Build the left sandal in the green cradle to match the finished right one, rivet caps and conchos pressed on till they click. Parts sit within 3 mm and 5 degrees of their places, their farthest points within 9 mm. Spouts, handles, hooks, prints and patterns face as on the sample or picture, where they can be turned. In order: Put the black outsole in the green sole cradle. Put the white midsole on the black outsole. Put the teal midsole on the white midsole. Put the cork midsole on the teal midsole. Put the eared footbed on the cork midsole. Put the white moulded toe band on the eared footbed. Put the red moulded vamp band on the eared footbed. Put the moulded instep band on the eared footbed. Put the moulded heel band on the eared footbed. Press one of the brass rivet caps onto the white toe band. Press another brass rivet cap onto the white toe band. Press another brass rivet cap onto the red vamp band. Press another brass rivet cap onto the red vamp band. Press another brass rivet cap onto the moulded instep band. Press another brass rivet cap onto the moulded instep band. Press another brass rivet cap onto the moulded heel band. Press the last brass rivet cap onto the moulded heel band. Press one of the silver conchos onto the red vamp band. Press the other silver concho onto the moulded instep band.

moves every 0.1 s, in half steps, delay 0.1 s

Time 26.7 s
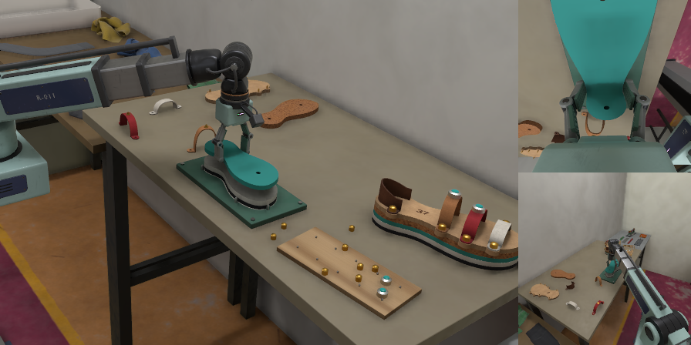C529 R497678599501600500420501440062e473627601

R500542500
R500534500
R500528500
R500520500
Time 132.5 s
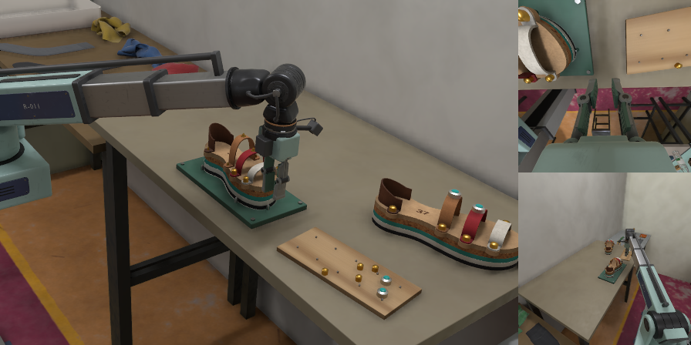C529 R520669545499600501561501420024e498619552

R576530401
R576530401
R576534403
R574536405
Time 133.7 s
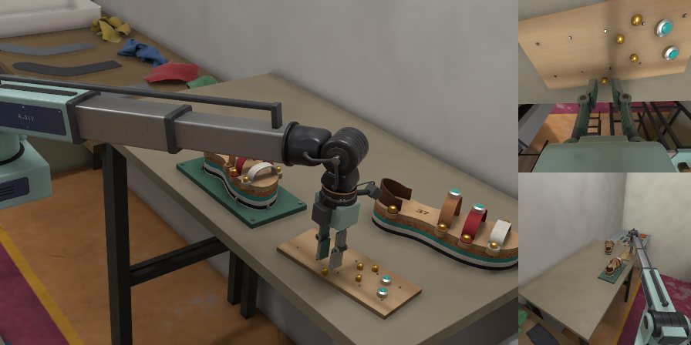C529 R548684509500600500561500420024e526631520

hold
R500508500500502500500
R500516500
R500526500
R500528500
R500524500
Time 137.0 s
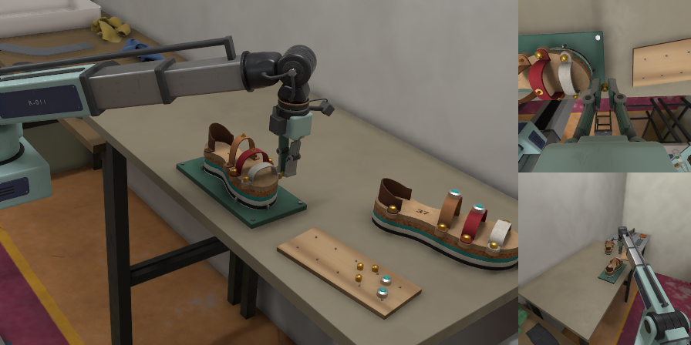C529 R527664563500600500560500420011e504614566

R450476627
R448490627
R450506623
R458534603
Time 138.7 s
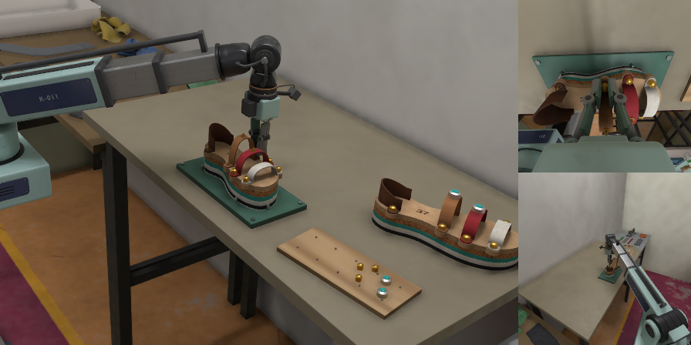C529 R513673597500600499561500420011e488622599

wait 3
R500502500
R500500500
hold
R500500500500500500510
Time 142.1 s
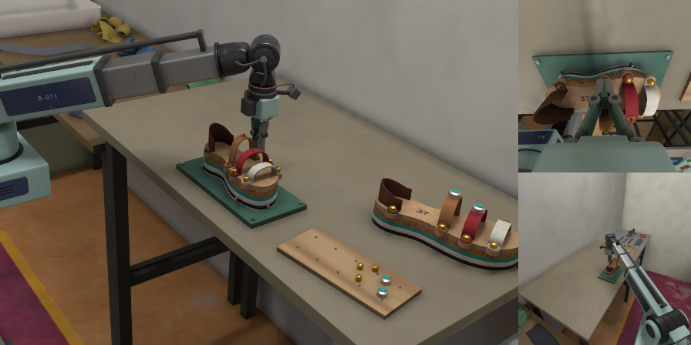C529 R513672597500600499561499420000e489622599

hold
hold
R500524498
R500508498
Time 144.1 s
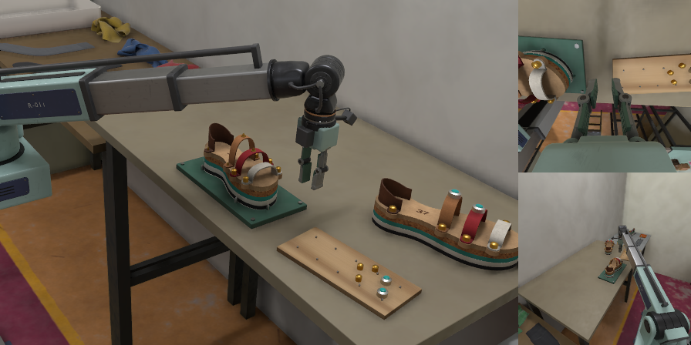C529 R540666552499600500568501426024e517615559

R566538393500494498500
R566540391498494500500
R564542393498494500500
R564544395498494500500
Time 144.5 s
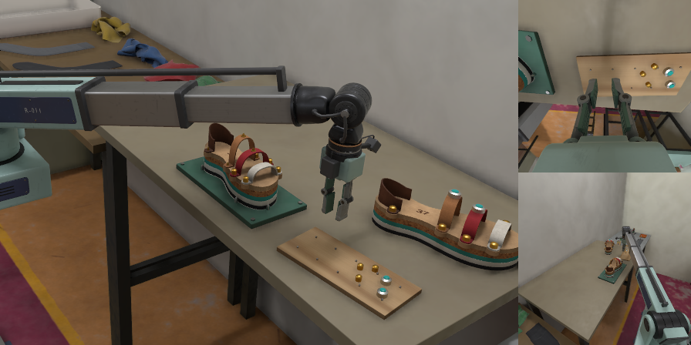C529 R552673533500600501570501429024e529621542

R556546407500494500500
R549546421
R533538447500496500500
R519532470
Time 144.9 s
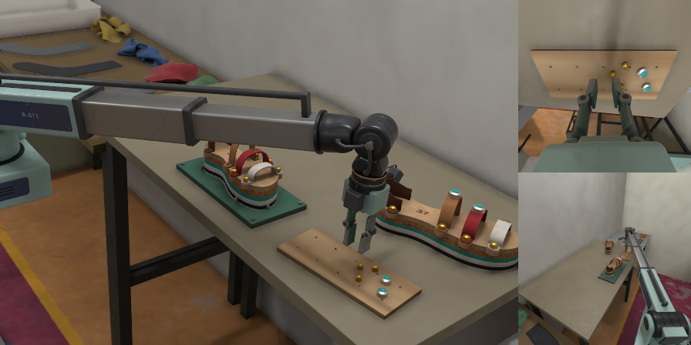C529 R563681516499600500573501431024e539627526

R508518486
hold
hold
hold
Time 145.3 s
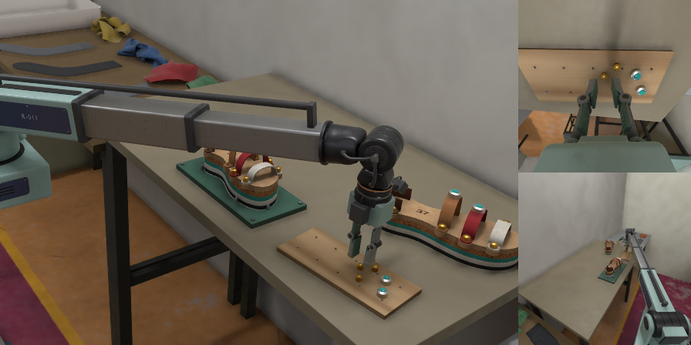C529 R564684513499600500573501432024e542631523

R498508502500500498500
R496516502
R496526500
R498530500
R500526500
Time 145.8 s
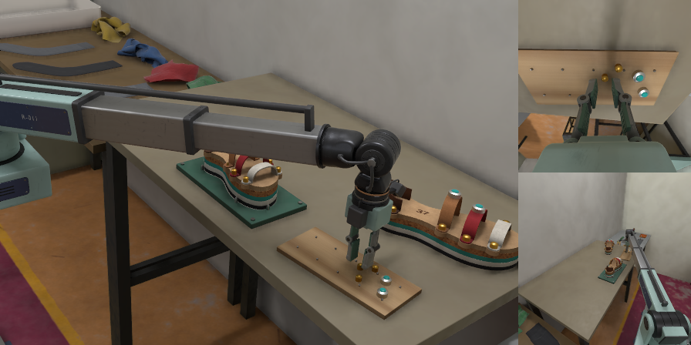C529 R564686513500600500573500432024e541633523

R500520500
hold
R500504500
hold
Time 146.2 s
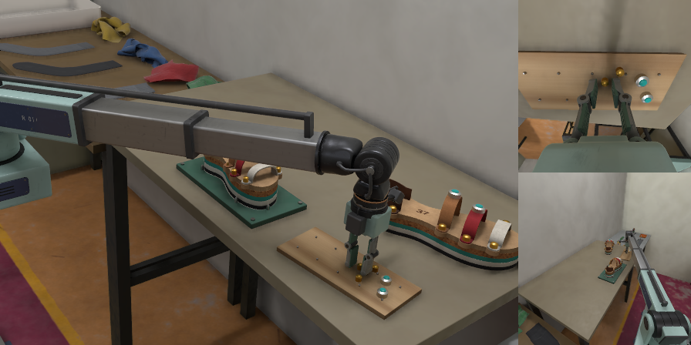C529 R564690513500600500573500432024e541636523

R500500500500500500476
hold
hold
hold
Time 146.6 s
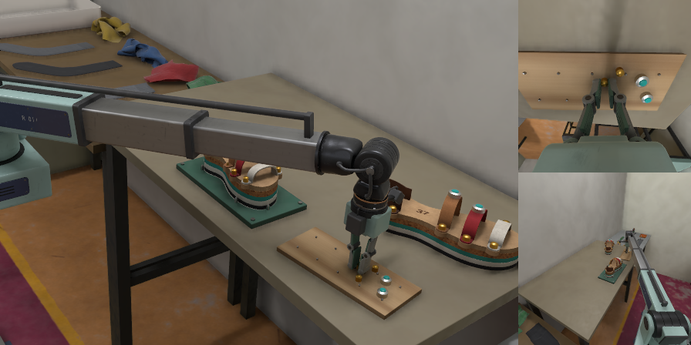C529 R564690513500600500573500432012e541636523

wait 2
R496490504
R490478512500502500500
R471464531
R451456551498504500500
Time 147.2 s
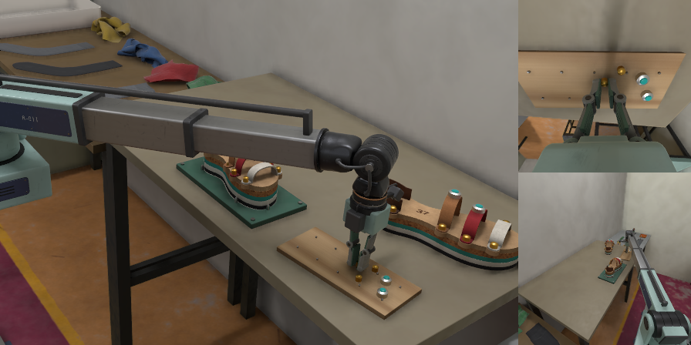C529 R563689513500600500573500432011e540635523

R431452569500506500500
R421450579500506500500
R417450585500506500500
R415454587500506500500
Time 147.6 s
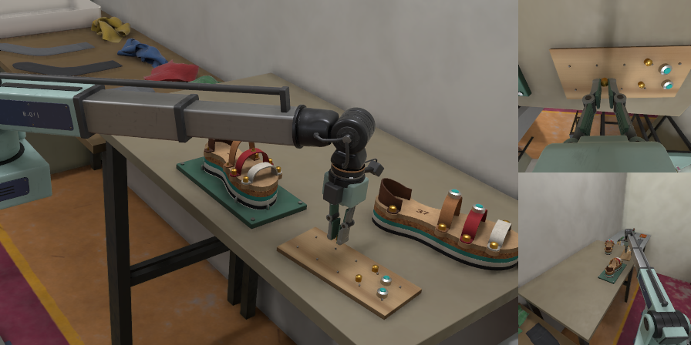C529 R553681523500600500571499430011e530628533

R415456587500506500500
R413456586500506502500
R413458587502506502500
R413458588500506502500
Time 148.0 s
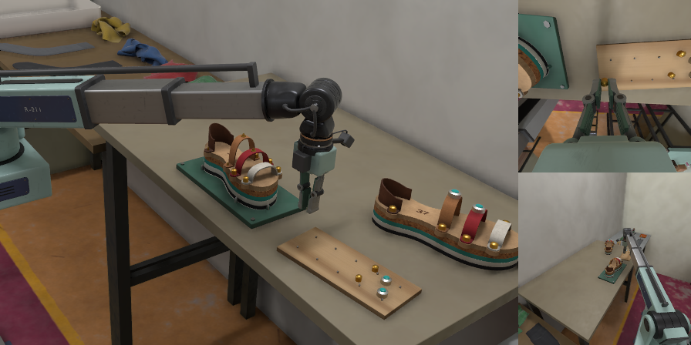C529 R537672540500600499568499427011e515622547

R414460590502506500500
R414462590500506500500
R412464590500506500500
R412468590500506500500
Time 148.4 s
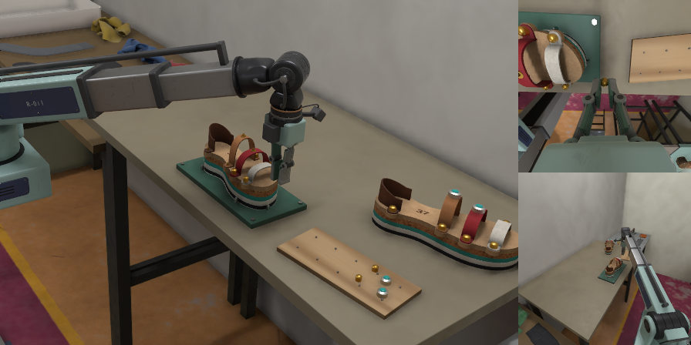C529 R524666554500600499566499425011e500616561

R412474590502506502500
R412480590502506502500
R412494590502506502500
R415510587500506500500
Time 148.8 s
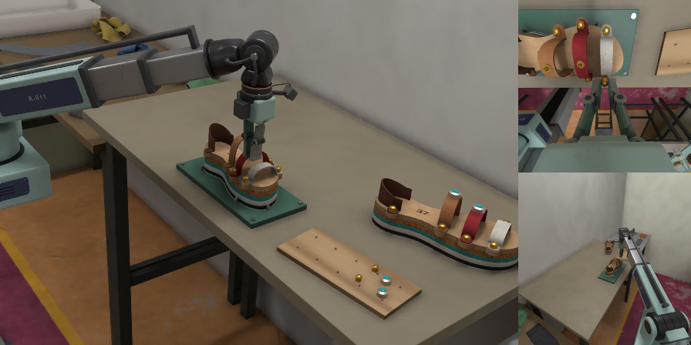C529 R507661571500600500563500422011e485612575

R429534571500506500500
R449552551
R472554526
R488542512
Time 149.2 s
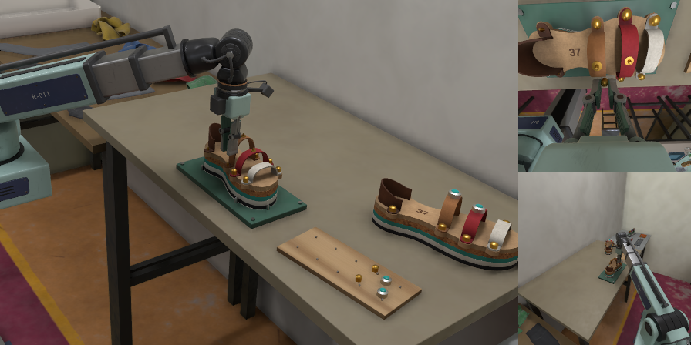C529 R495667583500600499560499420011e472617586

R498524504
hold
hold
R500500500
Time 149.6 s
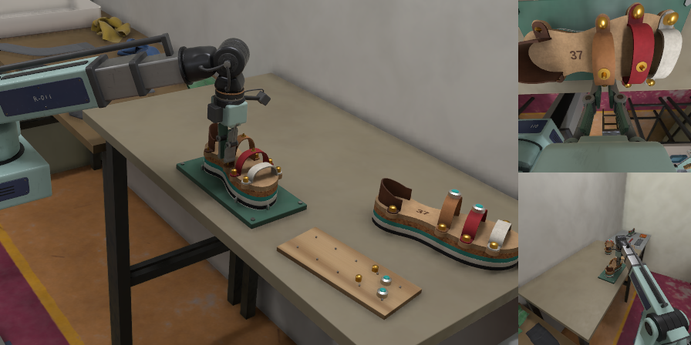C529 R494671584500600500560500420011e471621588

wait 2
R500504498
R500508498
R500512498
R500514498
R498516498
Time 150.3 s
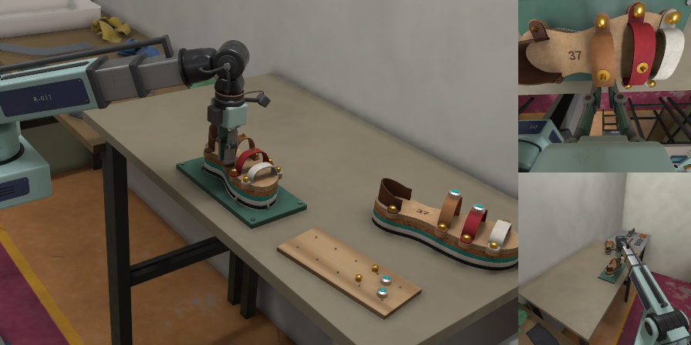C529 R494672583500600500560500420011e471622587

R498514498
R498510500
R500506500
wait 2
R500504500
R500502500
hold
R500500500500500502510
R500502500500500500509
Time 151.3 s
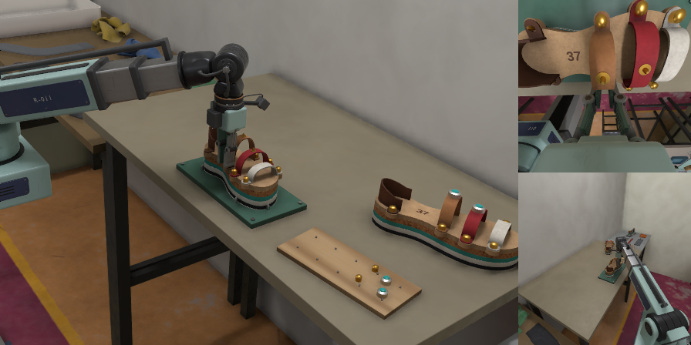C529 R494674583500600500560500420011e470624587

hold
hold
R500498500
R500492500
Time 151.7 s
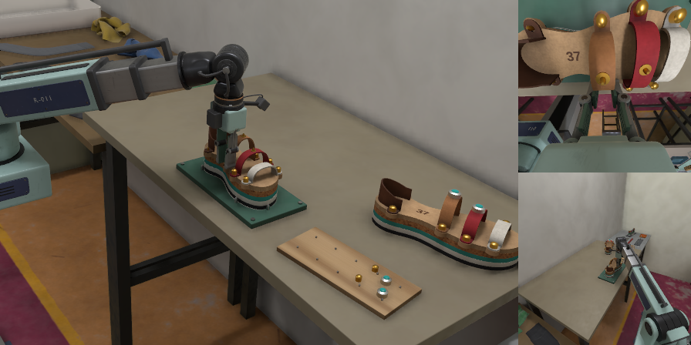C529 R494674583500600500560500420021e470624587

R500484500
R500480500
R500480500
hold
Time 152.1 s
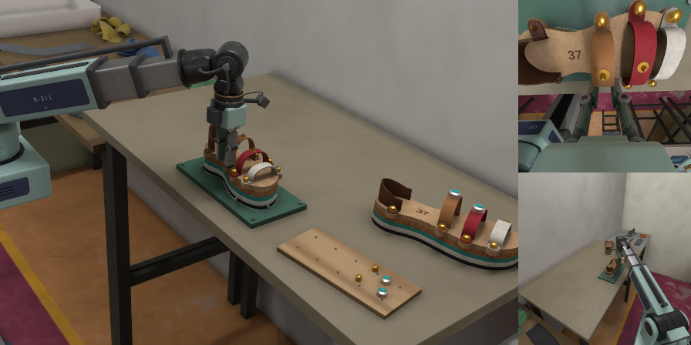C529 R494672583500600500560500420021e470622587

hold
R500498500
R500500500500500500479
hold
R500500500
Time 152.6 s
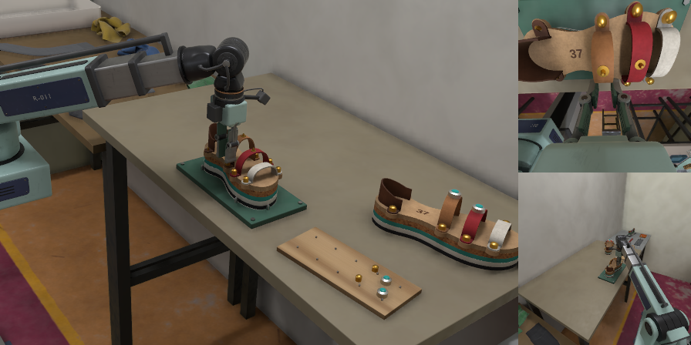C529 R494670583500600500560500420021e470621587

hold
hold
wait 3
R500506500
R500512500502500502500
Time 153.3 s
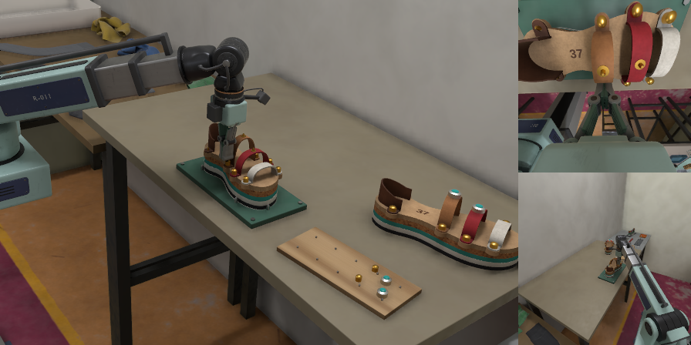C529 R494670583500600500560500420000e470621587

R500518500
R500520500
R500524500
R500530500
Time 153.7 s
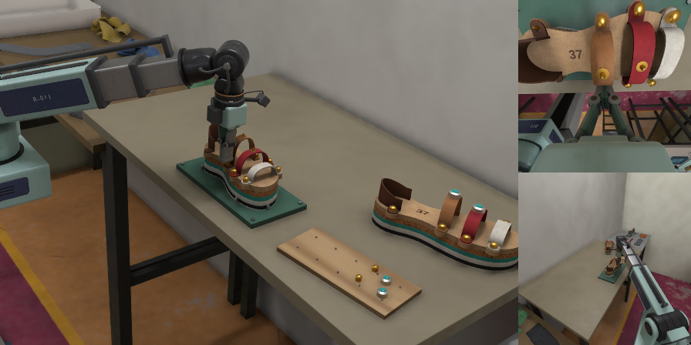C529 R494672583500600501560501420000e471622587

R500536500
R502540500
hold
hold
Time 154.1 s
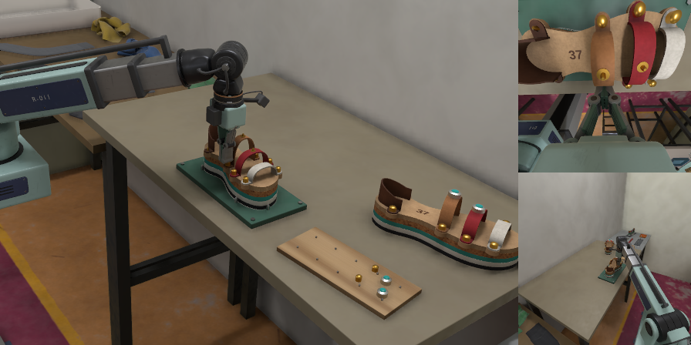C529 R494672583501600501560500420000e471623586

hold
R500524500
R500508500
R500486500
R502460498
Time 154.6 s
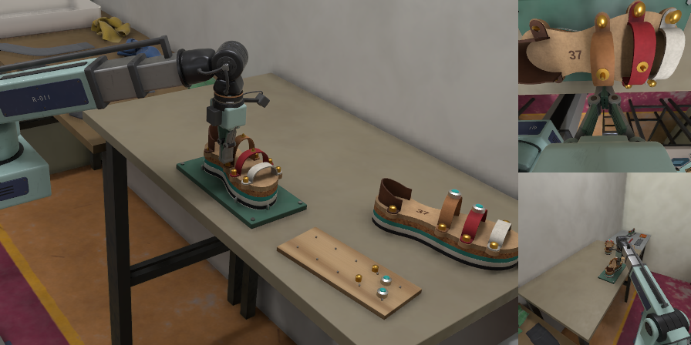C529 R494672583500600501560501420000e471622586

R510430492498498500500
R524416480500492500500
R553430455500484500500
R579454433500476500524
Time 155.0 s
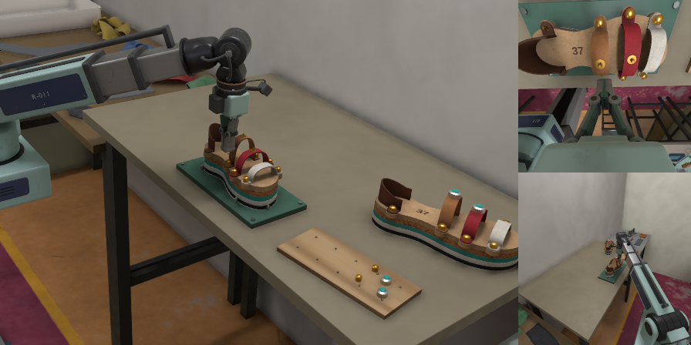C529 R496663582500600500562500421000e472614586

R595482416500470500500
R602502410500468500500
R602516408500466500500
R602524408500468500500
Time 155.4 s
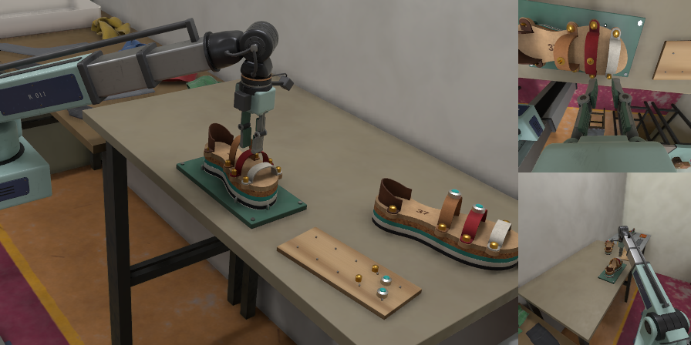C529 R508657571499600501572501430024e487609574

R600528410498468498500
R600532410498468498500
R600534410498468498500
R600536410500468500500
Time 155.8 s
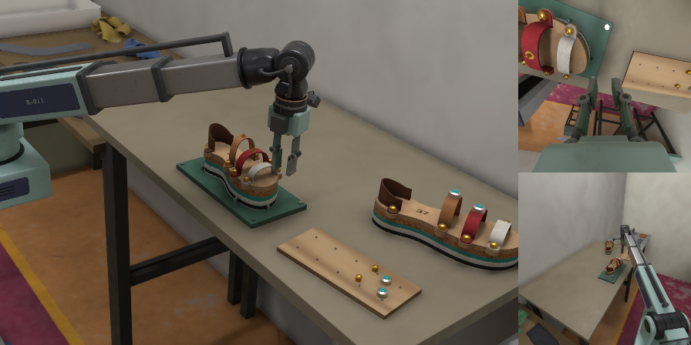C529 R528662554499600500585501447024e505612561

R601538412500468500500
R601540412500468500500
R599542412500468498500
R599544412500468498500
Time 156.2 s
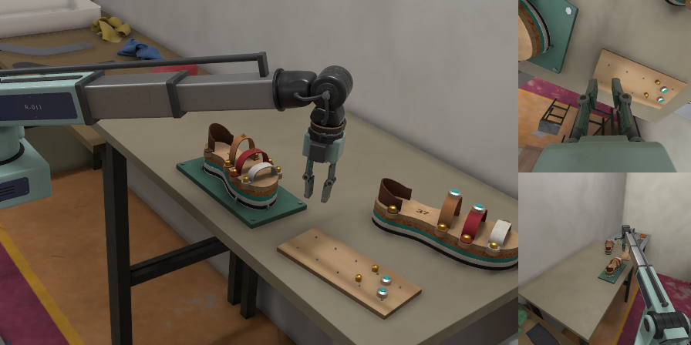C529 R545668539499600500594501465024e522617546

R597546412500468498500
R595548416498470500500
R587550424498472500500
R573548437498478500500
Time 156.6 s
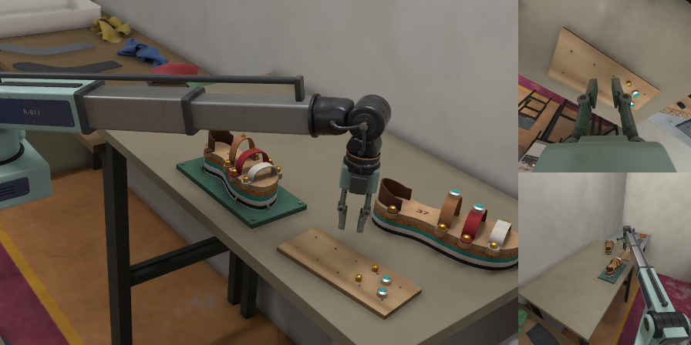C529 R562676524499600501599501483024e539623532

R549542455500484498500
R530534473500490498500
hold
R504508496
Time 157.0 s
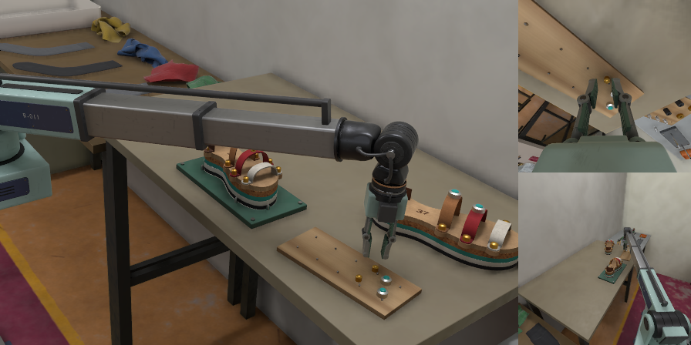C529 R572684515499600500600501494024e549630524

hold
R500502500
hold
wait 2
R500508502
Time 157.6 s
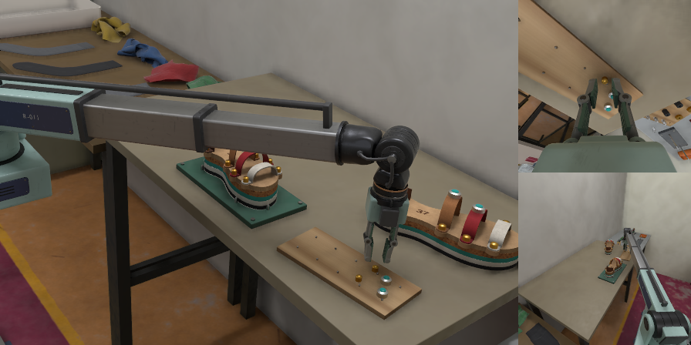C529 R572685514500600500600500495024e549631524

R500516502
R500524502
R500528500
R500524500
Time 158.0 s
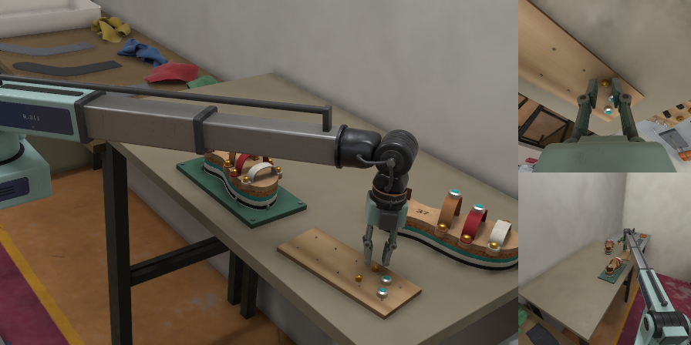C529 R572687514500600500600500495024e549633524

R500518500
hold
hold
R500500500500500500476
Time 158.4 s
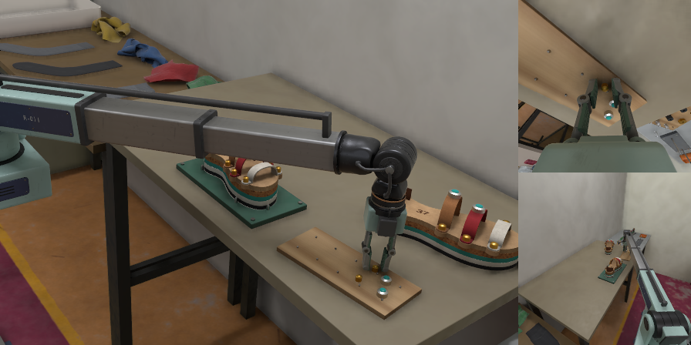C529 R572690514500600500600500495024e549636524

hold
hold
hold
hold
hold
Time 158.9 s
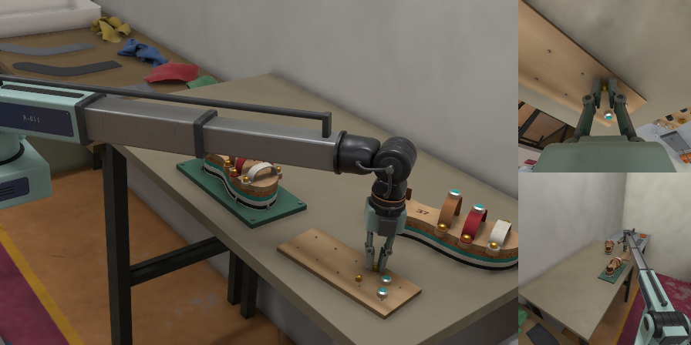C529 R572690514500600500600500495012e549636524

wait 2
R498490504
R490480514500504500500
R475466536500510500500
R455456561500516500500
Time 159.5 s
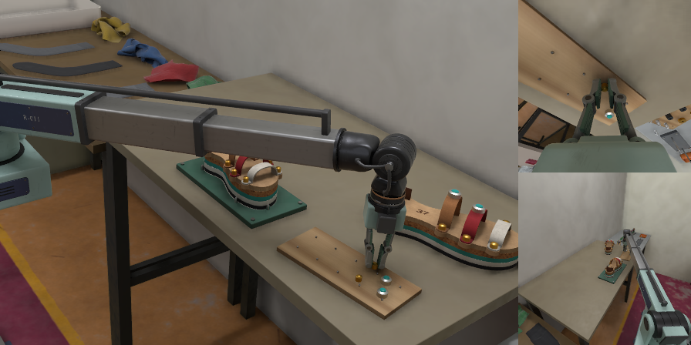C529 R572688516500600500600500494012e549635524

R439452583500520500500
R430452593500522500500
R426452599500524500500
R426452601500526502500
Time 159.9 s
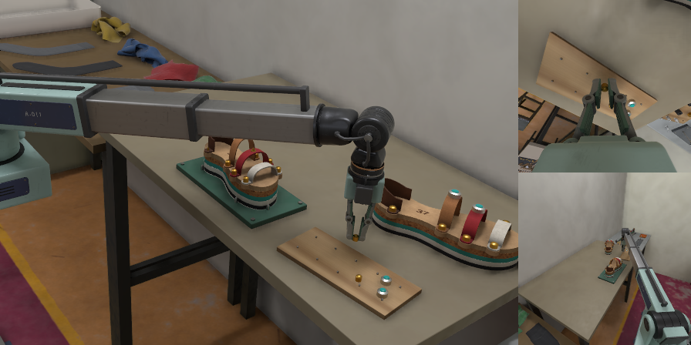C529 R561680529500600500598500482012e540628536

R426454601500526502500
R426456601500526500500
R424458601502526500500
R424458603502526500500
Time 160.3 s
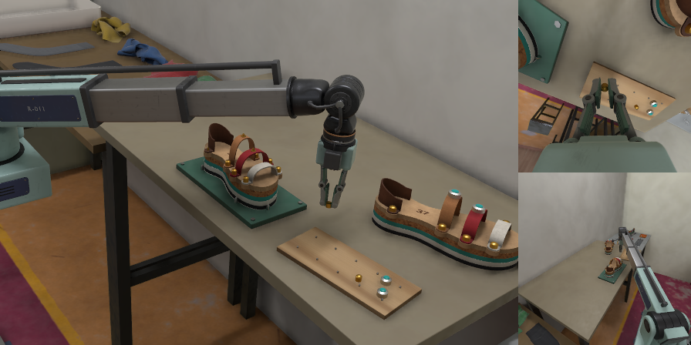C529 R549672547500600499594500467012e527621552

R424458603502526502500
R426460603500526502500
R424462603500526500500
R424464603500526500500
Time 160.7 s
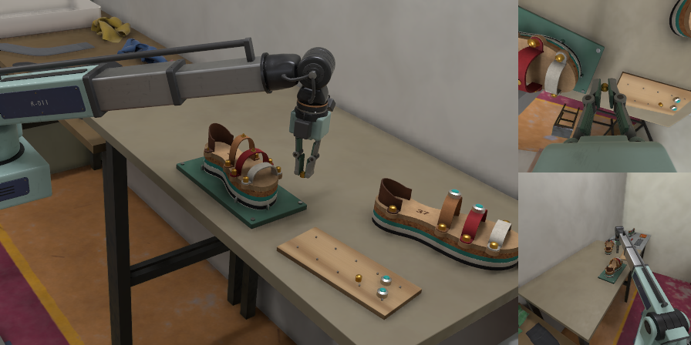C529 R537666562500600500589500454012e514615568

R422466603500526500500
R424468605502526500500
R424472605502526500500
R422476605502526502500
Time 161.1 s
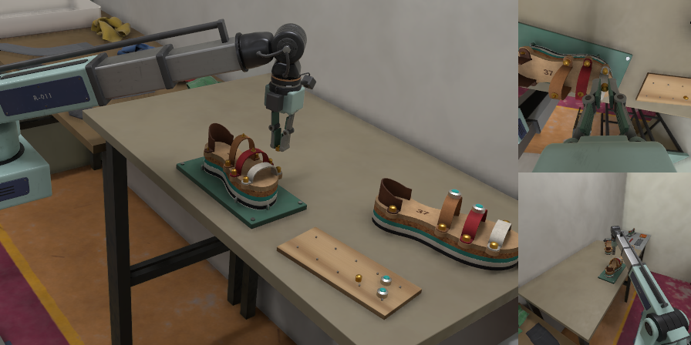C529 R522659582500600500580499440012e500611584

R422484607500526502500
R422494607500526502500
R422514603500526500500
R428534595502524500500
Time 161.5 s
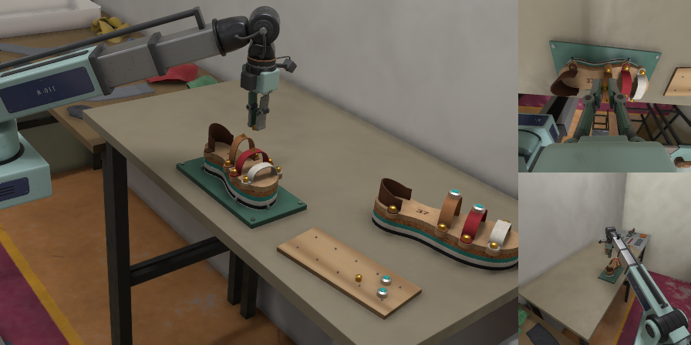C529 R509657601500600499569500428012e487608600

R443556575502520500500
R463568553502514500500
R480562528
R492546512
